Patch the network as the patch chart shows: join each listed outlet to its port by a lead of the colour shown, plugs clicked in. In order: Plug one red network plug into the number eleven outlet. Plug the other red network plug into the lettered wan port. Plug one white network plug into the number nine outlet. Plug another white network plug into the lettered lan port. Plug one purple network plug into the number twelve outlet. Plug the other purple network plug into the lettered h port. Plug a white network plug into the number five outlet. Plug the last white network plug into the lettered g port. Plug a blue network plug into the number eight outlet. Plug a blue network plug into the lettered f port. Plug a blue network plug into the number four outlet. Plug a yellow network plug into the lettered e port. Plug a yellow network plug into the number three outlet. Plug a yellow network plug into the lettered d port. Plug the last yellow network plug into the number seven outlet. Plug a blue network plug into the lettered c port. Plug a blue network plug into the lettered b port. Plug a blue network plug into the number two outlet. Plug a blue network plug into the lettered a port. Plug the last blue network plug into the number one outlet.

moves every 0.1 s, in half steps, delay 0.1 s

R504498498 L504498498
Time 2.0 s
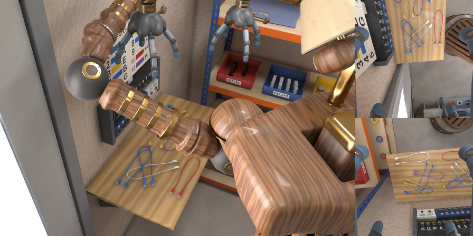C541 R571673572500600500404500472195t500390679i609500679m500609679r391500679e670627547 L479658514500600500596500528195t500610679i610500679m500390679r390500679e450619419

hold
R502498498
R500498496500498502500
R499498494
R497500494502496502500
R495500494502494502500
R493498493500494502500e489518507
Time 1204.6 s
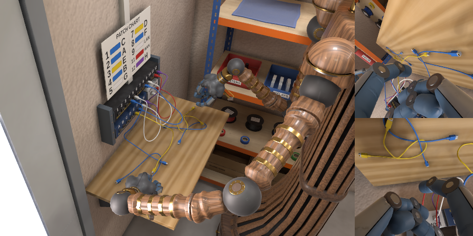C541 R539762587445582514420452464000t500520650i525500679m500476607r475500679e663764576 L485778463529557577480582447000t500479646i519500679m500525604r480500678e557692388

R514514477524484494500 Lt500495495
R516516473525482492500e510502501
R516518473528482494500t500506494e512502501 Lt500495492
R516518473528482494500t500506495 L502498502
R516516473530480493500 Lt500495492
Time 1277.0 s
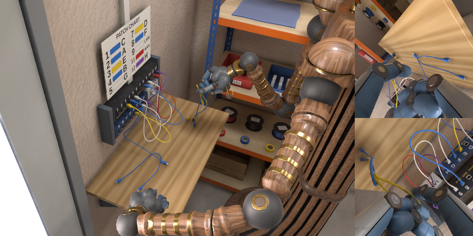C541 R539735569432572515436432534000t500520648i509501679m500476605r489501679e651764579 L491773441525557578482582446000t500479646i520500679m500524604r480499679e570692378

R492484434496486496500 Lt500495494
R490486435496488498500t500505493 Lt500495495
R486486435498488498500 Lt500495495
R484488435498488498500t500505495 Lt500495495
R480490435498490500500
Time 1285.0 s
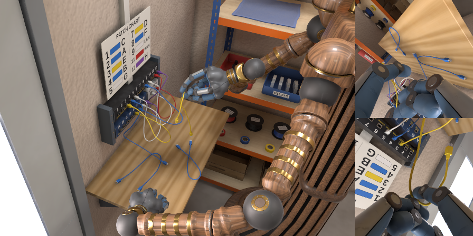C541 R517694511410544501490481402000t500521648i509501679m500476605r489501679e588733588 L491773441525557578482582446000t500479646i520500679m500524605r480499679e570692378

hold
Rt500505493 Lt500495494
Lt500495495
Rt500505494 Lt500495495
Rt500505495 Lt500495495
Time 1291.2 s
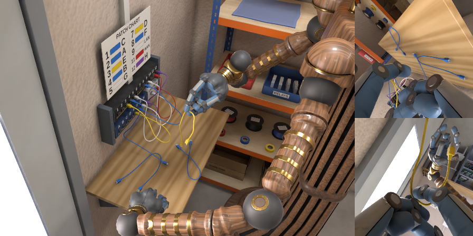C541 R520694483432544441557482420000t500521646i509501679m500476605r489501679e589732600 L491773441525557578482582446000t500479647i520500679m500524605r480499679e570692378

R503498484500482500500t500505494
R505496486498486500500 Lt500495494
R505498490498490500500t500505495 Lt500495495
R505498492500492502500t500505495 Lt500495495
R504498496500494502500t500505495 Lt500495495
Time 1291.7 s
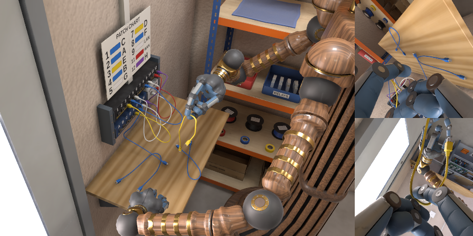C541 R521694478441544432568481429000t500521647i509501679m500475604r489501679e588730602 L491773441525557578482582446000t500479646i520500679m500525604r480499679e570692378

Lt500495495
Rt500506492 Lt500495496
R504498502t500506491 Lt500495495
Lt500494491
Rt500505493 Lt500495492
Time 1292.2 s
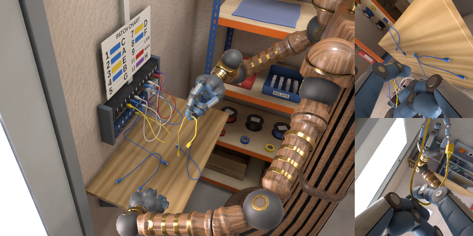C541 R521694477443543430570482431000t500521646i509501679m500476605r489501679e588730602 L491773441525557578482582446000t500479649i520500679m500524605r480499679e570692378

Rt500505494 Lt500495491
Lt500495493
Rt500505495 Lt500495494
Rt500505495
Rt500505495 Lt500495495
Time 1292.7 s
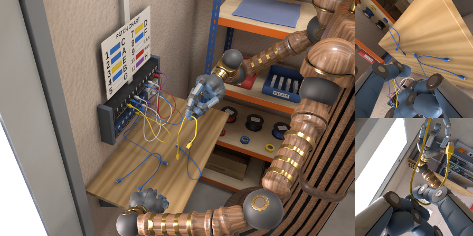C541 R521694477443543430570482431000t500521647i509501679m500475604r489501679e588730602 L491773441525557578482582446000t500479646i520500679m500525604r480499679e570692378

Lt500495495
Rt500506492 Lt500495495
Rt500506491
Lt500495491
Rt500505493
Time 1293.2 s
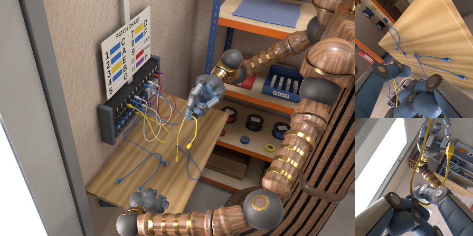C541 R521694477443543430570482431000t500521646i509501679m500476605r489501679e588730602 L491773441525557578482582446000t500479648i520500679m500524605r480499679e570692378

Rt500505494 Lt500495492
hold
Rt500505495
Rt500505495 Lt500495495
Rt500505495 Lt500495495
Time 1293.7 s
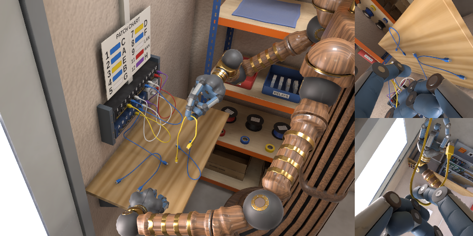C541 R521694477443543430570482431000t500521647i509501679m500475604r489501679e588730602 L491773441525557578482582446000t500479645i520500679m500525604r480499679e570692378

Lt500495495
Rt500506492 Lt500495495
Rt500506491 Lt500495496
Lt500495495
Rt500505493 Lt500494491
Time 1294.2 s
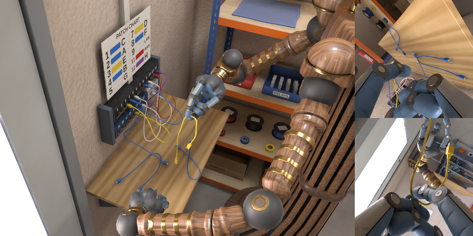C541 R521694477443543430570482431000t500521647i509501679m500476605r489501679e588730602 L491773441525557578482582446000t500479648i520500679m500525605r480499679e570692378

Rt500505494 Lt500495492
Lt500495492
Rt500505495
Rt500505495
Rt500505495 Lt500495494
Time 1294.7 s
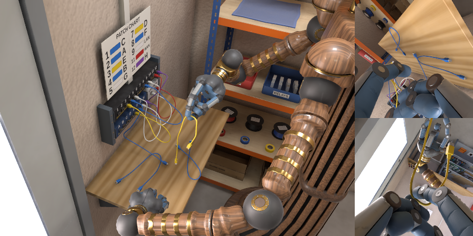C541 R521694477443543430570482431000t500521647i509501679m500475604r489501679e588730602 L491773441525557578482582446000t500479646i520500679m500524604r480499679e570692378

Lt500495495
Rt500506492 Lt500495495
Rt500506491 L507498507498500500500t500495496
L512498519498498500500
Rt500505493 L517498535500496500500t500494492
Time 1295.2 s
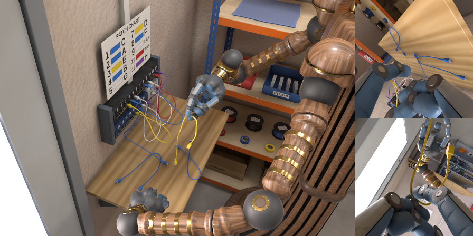C541 R521694477443543430570482431000t500521646i509501679m500476605r489501679e588730602 L492774442525558578482582445000t500479648i520500679m500524605r480499679e570692378

Rt500505494 L527498550500494500500t500495492
L534498563498492500500e529514489
Rt500505495 L539498577498490500500t500495493
Rt500505495 L544498586498488500500
Rt500505495 L544498588498488500500t500495494
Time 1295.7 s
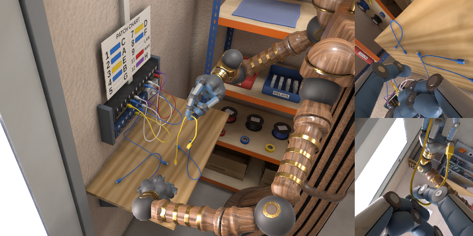C541 R521694477443543430570482431000t500521647i509501679m500475604r489501679e588730602 L499774459519559579487581443000t500479646i520500679m500525604r480499679e578694374

L539498581498490500500t500495495
Rt500506492 L534498569498490500500t500495495
Rt500506491 L529498554498492502500t500495495e510508499
L521498538500494502500
Rt500505493 L514498523t500495492
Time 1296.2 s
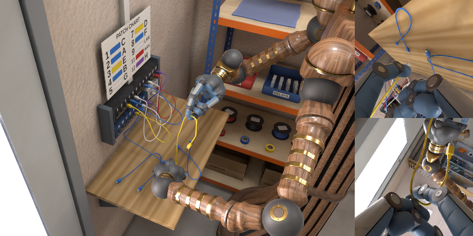C541 R521694477443543430570482431000t500521646i509501679m500476605r489501679e587730602 L508774478512561579491580440000t500479648i520500679m500524605r480499679e583694372

Rt500505494
Lt500495492
Rt500505495
Rt500505495 Lt500495494
Rt500505495 L504498504t500495495
L505498510t500495495
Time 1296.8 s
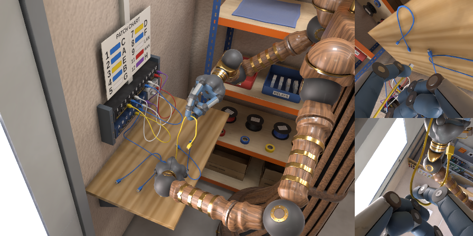C541 R521694477443543430570482431000t500521648i509501679m500475605r489501679e587730602 L509774480511560579492580440000t500479646i520500679m500525604r480499679e584695372

Rt500506492 L505500516t500495495
Rt500506491 L506502520500498500500t500495495
L508504525
Rt500505493 L508504527t500495492
Rt500505494 L508504527
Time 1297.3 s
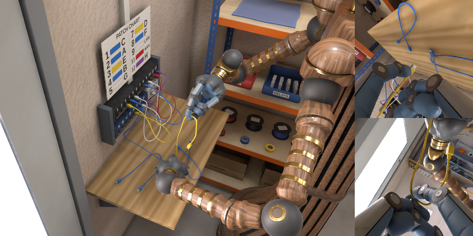C541 R521694477443543430570482431000t500521646i509501679m500476605r489501679e587730602 L510775484511560579492580440000t500479648i520500679m500524605r480499679e582695373

L508504525500498500500t500495492
Rt500505495 L508502521
Rt500505495 L507500515t500495494
Rt500505495 L505500510t500495495
Lt500495495
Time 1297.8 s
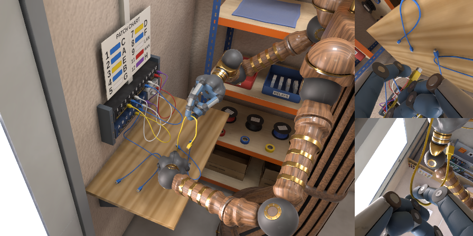C541 R521694477443543430570482431000t500521648i510501679m500475605r489501679e587730602 L511776491510560579493580440000t500479646i520500679m500525604r480499679e580696374

Rt500506492 Lt500495495
Rt500506491 Lt500495495
Lt500495496
Rt500505493 Lt500495495
Rt500505494 Lt500494491
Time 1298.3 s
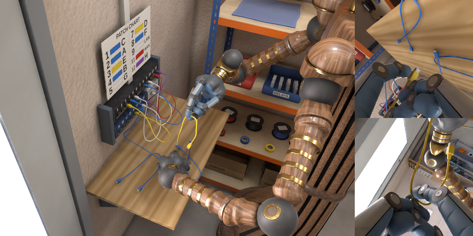C541 R521694477443543430570482431000t500521646i510501679m500476605r489501679e587730602 L511776491510560579493580440000t500479648i520500679m500524605r480499679e580696374

L502498502t500495492
Rt500505495 Lt500495491
Rt500505495 Lt500495493
Rt500505495 Lt500495494
hold
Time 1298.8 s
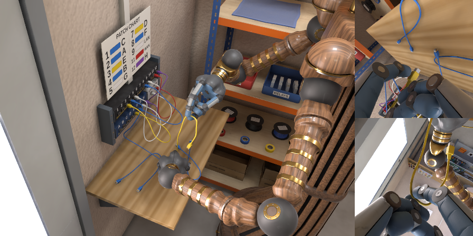C541 R521694477443543430570482431000t500521647i510501679m500475604r489501679e587730602 L511776491510560579493580440000t500479646i520500679m500524604r480499679e580696374

Rt500506492 Lt500495495
Rt500506491 Lt500495495
Lt500495495
Rt500505493
Rt500505494 L502498502504500500500t500495492
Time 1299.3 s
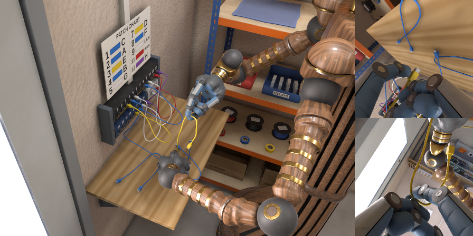C541 R521694477443543430570482431000t500521646i510501679m500476605r489501679e587730602 L511776491510560579493580440000t500479648i520500679m500524605r480499679e580696374

L504496504510500499500
Rt500505495 L505496506512500499500t500495492
Rt500505495 L504498504512502499500
Rt500505495 L504498504510502499500t500495494
Lt500495495
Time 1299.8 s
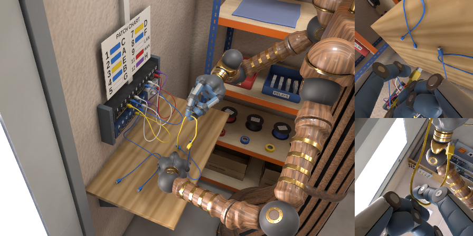C541 R521694477443543430570482431000t500521648i510501679m500475604r489501679e587730602 L511776492511553584493585447000t500479645i520500679m500525604r480499679e583702376

Rt500506492 L502498502t500495495
Rt500506491 Lt500495495
Lt500495495
Rt500505493 Li495500500r505501500
Rt500505494 Lt500495492i492500499r508501499
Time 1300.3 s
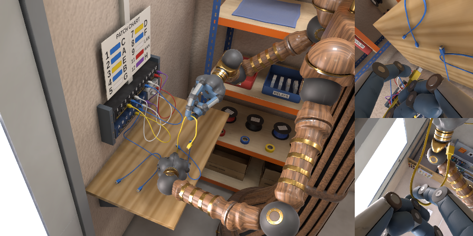C541 R521694477443543430570482431000t500521646i510501679m500476605r489501679e587730602 L511776492511551585493586449000t500479648i520500679m500524605r480499679e584703376

hold
Rt500505495 Lt500495492i492500499r508500499
Rt500505495 Li492501499r508500499
Rt500505495 Lt500495494r508499499
Lt500495495i492501499
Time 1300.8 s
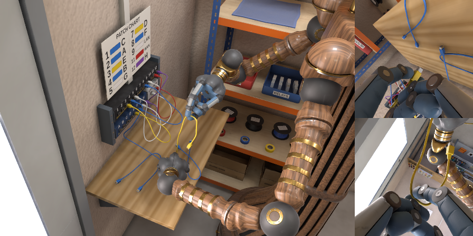C541 R521694477443543430570482431000t500521648i510501679m500475604r489501679e587730602 L511776492511552585493586449000t500479645i514500680m500525604r486500680e584703376

Rt500506492 Li490501496r510499496
Rt500506491 Lt500495495i487501493r513499493
Lt500495496r516500491
Rt500505493
Rt500505494
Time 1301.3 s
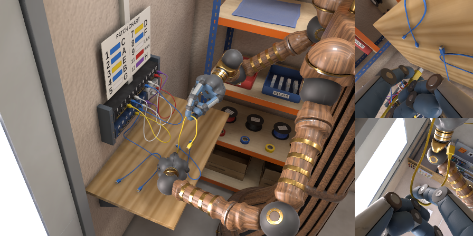C541 R521694477443543430570482431000t500521646i510501679m500476605r489501679e587730602 L511776492511552585493586449000t500479647i513500681m500525605r487500681e584703376

hold
Rt500505495
R503500506t500505495
R503502514t500505495
R504502522
R505504530t500506492
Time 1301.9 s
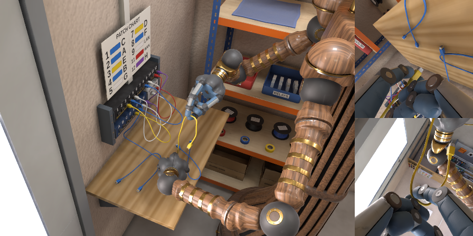C541 R521695478443543430570482431000t500521648i510501679m500476605r489501679e588730603 L511776492511552585493586449000t500479649i514501681m500524605r488500681e584703376

R505506536t500506491
R504508544500500498500
R503510552t500505493
R503510558500498500500t500505494
R503512560
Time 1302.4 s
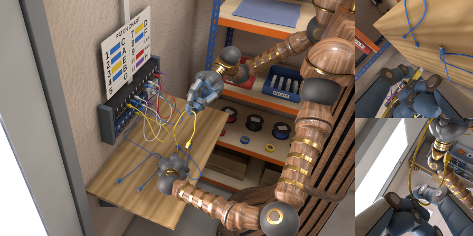C541 R521697489443544430570481431000t500521646i510501679m500475604r489501679e595734610 L511776492511552585493586449000t500479649i514501681m500524605r488500681e584703376

R503516562t500505495
R503520560t500505495
R501522558t500505495
R501526554
R503530554t500506492
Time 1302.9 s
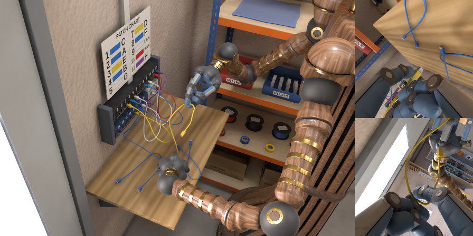C541 R521702504444543430571481432000t500521648i510501679m500475605r489501679e607741618 L512776492511552585493586449000t500479649i514501681m500524605r488500681e584703376

R502528550t500506491
R502526542
R501524536500500498500t500505493
R503520532t500505494
R506496503500500500500
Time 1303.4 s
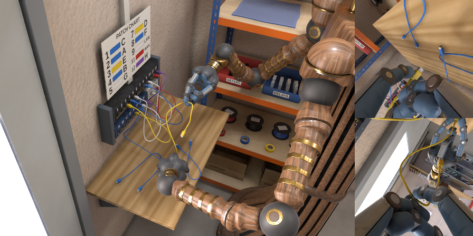C541 R520710517444543430571481432000t500521646i510501679m500475605r489501679e620747620 L511776492511551585494586449000t500479649i514501681m500524605r488500681e584703376

Rt500505495
Rt500505495
R504498502t500505495
hold
Rt500506492
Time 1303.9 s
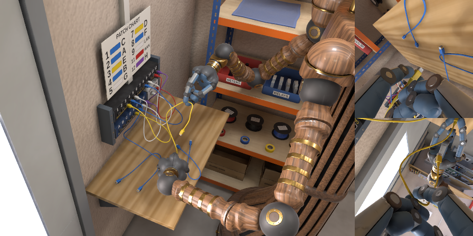C541 R520710517444544430571481432000t500521648i510501679m500476605r489501679e620747621 L511776492511551585494586449000t500479649i514501681m500524605r488500681e584703376

Rt500506491
hold
Rt500505493
Rt500505494
hold
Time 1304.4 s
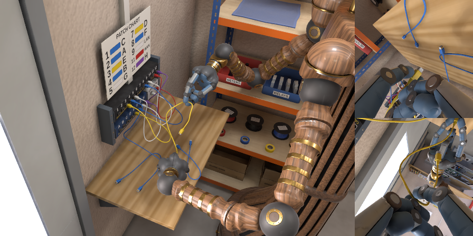C541 R520710517444544430571481432000t500521646i510501679m500475605r489501679e620747621 L511776492511551585494586449000t500479649i514501681m500524605r488500681e584703376

Rt500505495
Rt500505495
Rt500505495
hold
R504498502502502502500t500506492
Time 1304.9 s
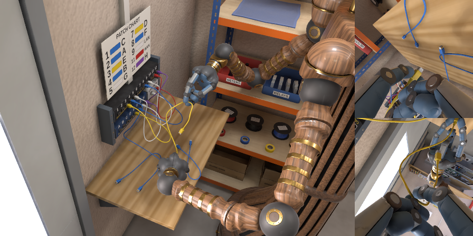C541 R520710517444544430571481432000t500521648i510501679m500476605r489501679e620747621 L511776492511551585494586449000t500479649i514501681m500524605r488500681e584703376

R506498501504506502500t500506491
R506498499510512501500
R506500497514518503500t500505493
R504502498516522505500t500505494
R504502496520524504500
